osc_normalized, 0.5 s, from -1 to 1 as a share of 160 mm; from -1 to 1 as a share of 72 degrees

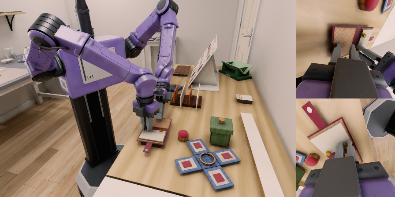R 481 -2 845, -1 1 -100, -96 -28 0, 13. L 463 84 846, 34 -53 -78, 42 -65 63, 25. Base. Camera 961 -383 1303, -68 56 -47, 66 75 -5

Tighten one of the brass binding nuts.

[-0.001, 0.002, 0.000, -0.003, -0.002, -0.105, 1.00, 0.000, 0.000, 0.000, 0.000, 0.000, 0.000, 0.45, 0.000, 0.000, 0.000]
